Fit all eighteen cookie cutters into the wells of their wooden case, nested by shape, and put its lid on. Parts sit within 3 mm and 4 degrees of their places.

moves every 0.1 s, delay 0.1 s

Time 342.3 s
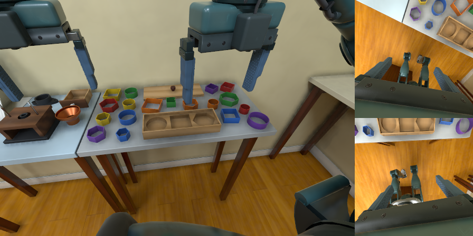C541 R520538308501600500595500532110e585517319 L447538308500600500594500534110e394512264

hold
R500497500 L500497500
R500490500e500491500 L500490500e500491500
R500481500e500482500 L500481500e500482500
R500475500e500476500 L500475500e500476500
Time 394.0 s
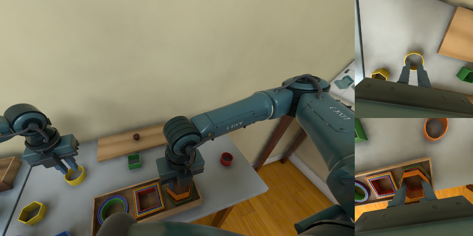C541 R503613301500600500595500532039e574551325 L415614313500600500594500535019e377543250

hold
R500502501 L500504500500501500500
R500504501 L501508500500502500500
R500507501 L501511500
R500509501 L500512500
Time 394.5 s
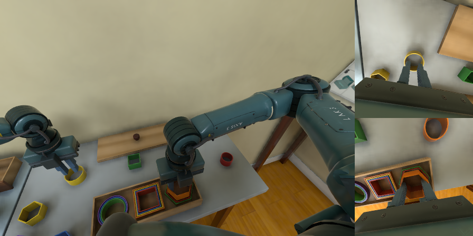C541 R503614301500600500595500532039e574551325 L415616313500600500594500533019e378544250

R500512500 L500513500
R500514500 L500513500
R500514500 L500511500
R499511500 L500507500
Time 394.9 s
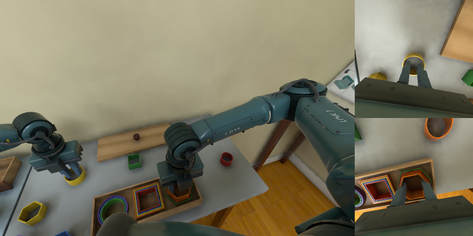C541 R503619301500600500595500532039e574554325 L415622313500600500594500533019e378547251

R500507499 L500504500
R500503500500500500490 L500503500500500500516
R500501501500500500490 L500503500
R500501500500500500490 L500503500
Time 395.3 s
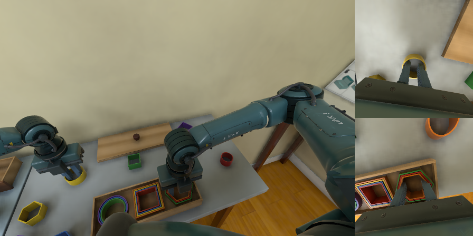C541 R503622301500600500595500532033e573555325 L415623313500600500594500533025e378547251

hold
R500500500
hold
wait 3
R500495500 L500497500
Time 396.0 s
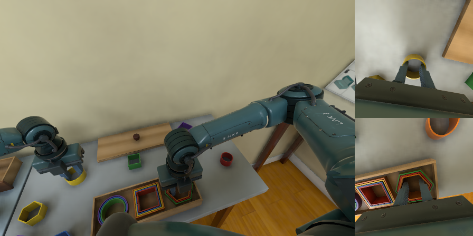C541 R503622301500600500595500532028e573555325 L415624313500600500594500533030e378547251

R500488500 L500492500
R500481500e500486503 L500483500
R501477502500500500483 L501477499e497487497
R503478508 L503475498
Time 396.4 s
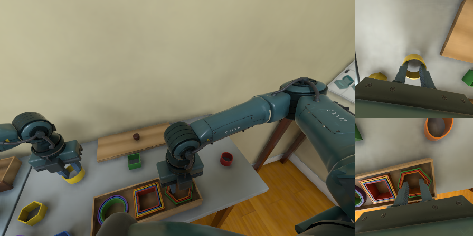C541 R503615302500600500595500532027e574550325 L415617313500600500594500533030e378544250

R505483516 L507476495
R508491528 L515481489500499500500
R510497537500499500500 L524487483500498500500
R512500543 L533494478499498500500
